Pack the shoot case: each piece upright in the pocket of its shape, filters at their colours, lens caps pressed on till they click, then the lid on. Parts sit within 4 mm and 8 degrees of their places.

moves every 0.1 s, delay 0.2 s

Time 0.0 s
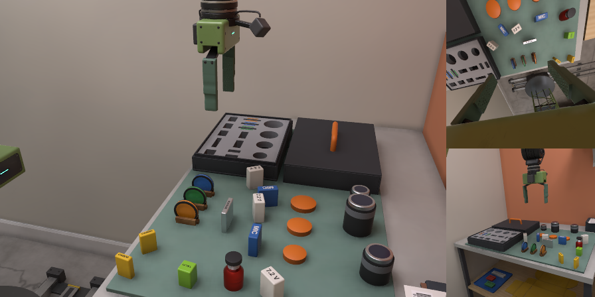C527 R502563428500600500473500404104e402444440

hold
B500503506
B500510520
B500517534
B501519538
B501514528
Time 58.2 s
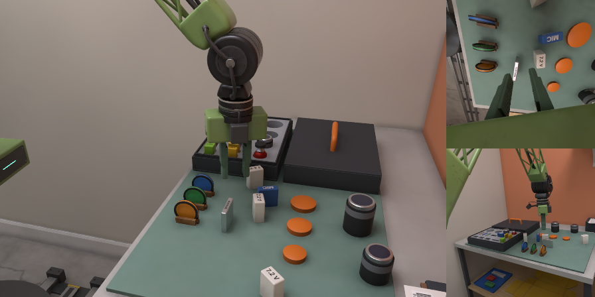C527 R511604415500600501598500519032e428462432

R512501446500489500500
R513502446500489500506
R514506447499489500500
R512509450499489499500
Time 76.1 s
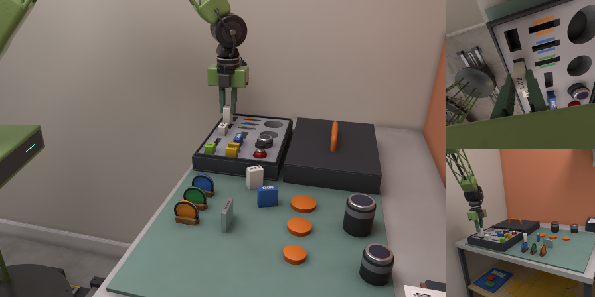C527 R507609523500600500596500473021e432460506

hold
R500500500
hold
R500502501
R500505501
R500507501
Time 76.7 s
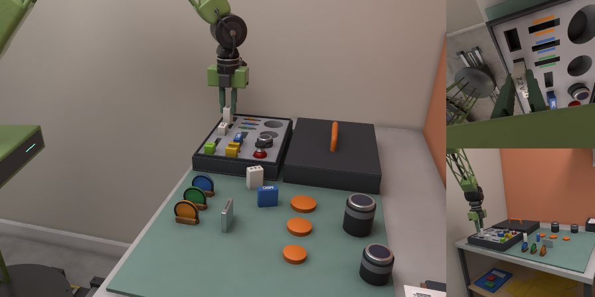C527 R507609522500600500596500473021e432460506

R500507500
R500507500500500499500
R500508500
R500509500
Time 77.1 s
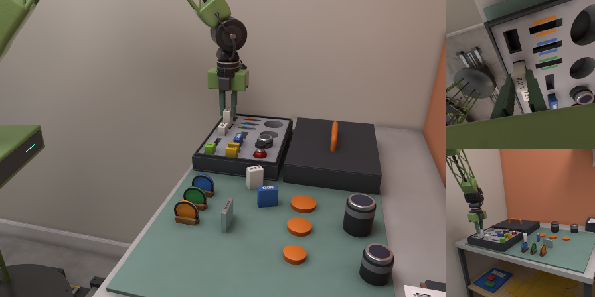C527 R507613523500600500596500473021e434461506

R500511500
R500510500
R500508500
R500505500
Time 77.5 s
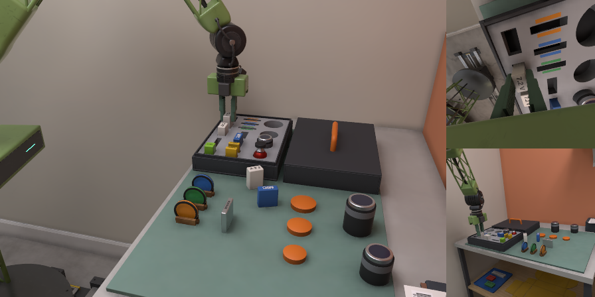C527 R507617523500600500596500473021e436464507

hold
hold
R500501500500500500510
R500501500500500500508
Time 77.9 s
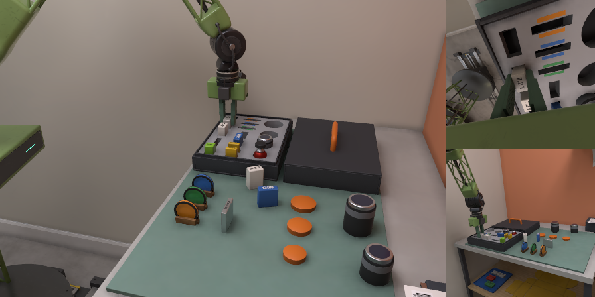C527 R507619523500600500596500473021e437464507

R500500500
hold
R500497500
R500487500
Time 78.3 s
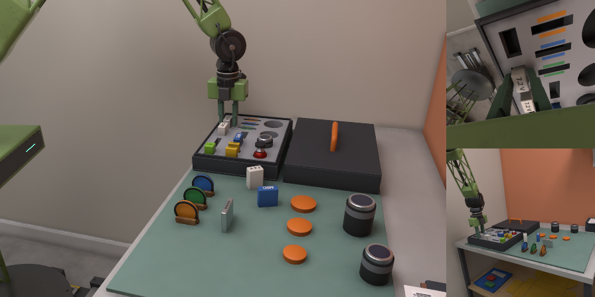C527 R507619523500600500596500473029e437464507

R501475497500501500500
R503469484500506500500
R507471469500512501500
R509478458500517500500
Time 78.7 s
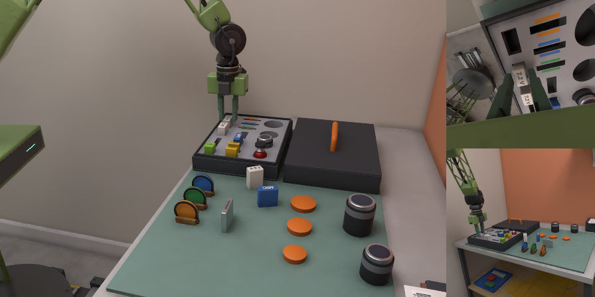C527 R507611522500600500596499471029e432460504

R509488454500519500504
R510495453500519500500
R510497453500518500500
R510498454500519500500
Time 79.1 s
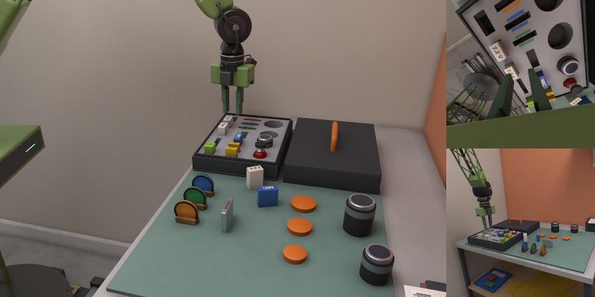C527 R511603503500600500585500448032e431457493

R510500453500519500500
R509501453500519500500
R509502453499519500505
R510505454499519500500
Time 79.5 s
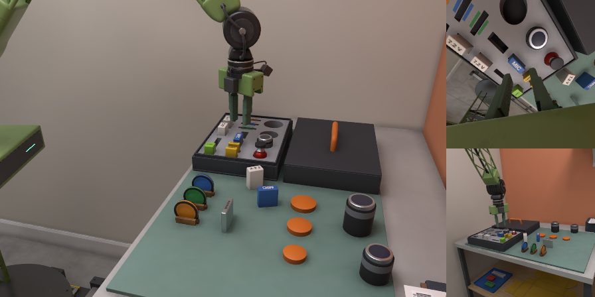C527 R515603483500600501567500426033e433459481

R510508454500518500500
R509512456500517500500
R508518461499516500500
R506522473499511500500
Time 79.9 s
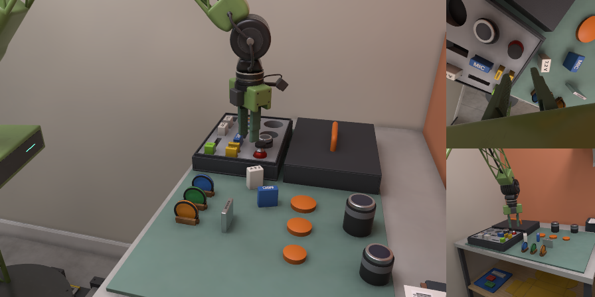C527 R520605463500600501544501410038e437463470

R503520485500506499500
R501515494
R501509498
R500503500
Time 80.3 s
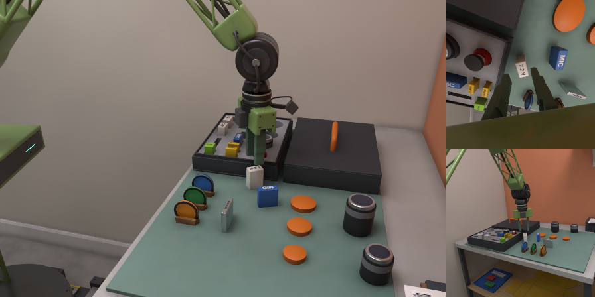C527 R522614453500600500531500405038e442468464

hold
hold
hold
R501504501500501500500
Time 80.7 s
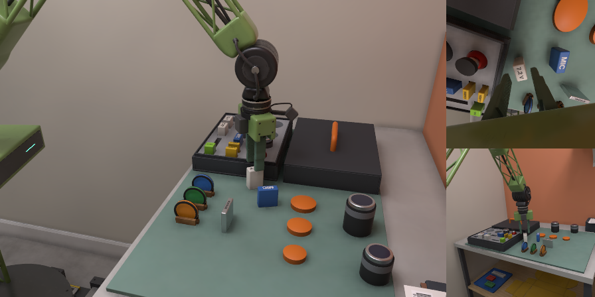C527 R522615453500600500531500405038e443468464

R501509501
R501513500
R500514500
R500513500
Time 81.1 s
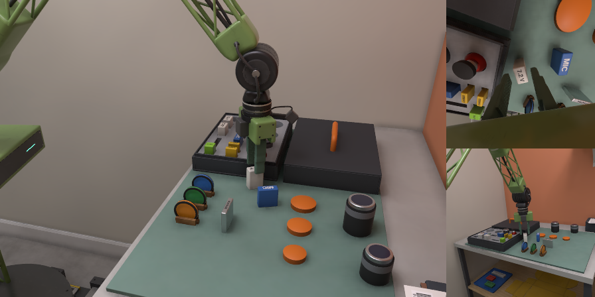C527 R522619453500600500530500405038e445470464

R500510500
hold
R500502500
R499500500500501500462
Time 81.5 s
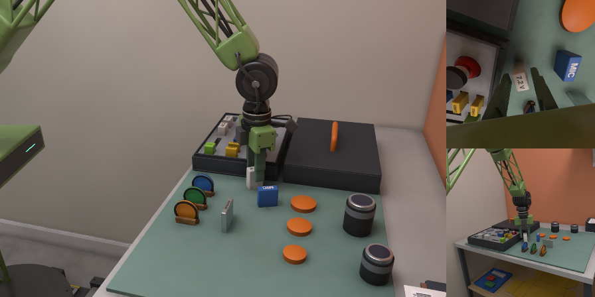C527 R522623453500600500530500405038e447472464

hold
hold
hold
hold
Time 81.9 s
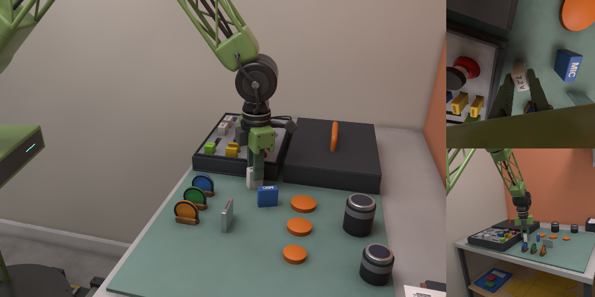C527 R522623453500600500529500404022e447472464

hold
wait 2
R500491500
R500481501500499500500
R499468505500498500500
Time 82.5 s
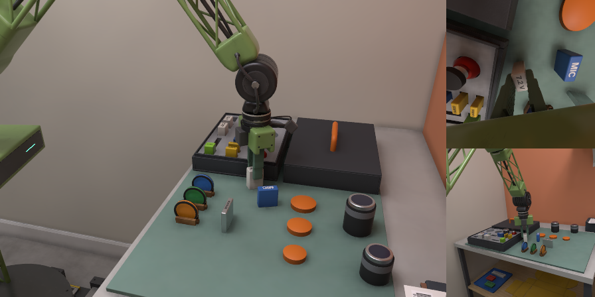C527 R522622453500600500529500404021e446472464

R499460511500496501500
R497457521500493501500
R496460530500490500500
R495468539500487500500
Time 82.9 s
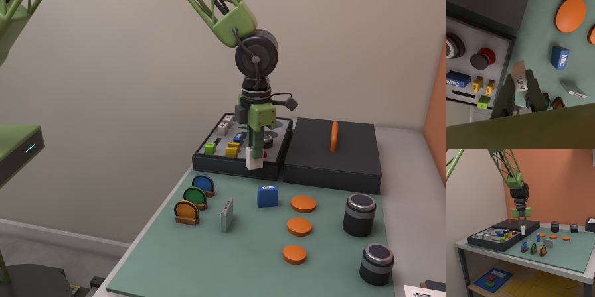C527 R521606458500600500535500406021e438463468

R494477545500484500500
R494486549500483500500
R494492551500483500500
R494496551501483500500
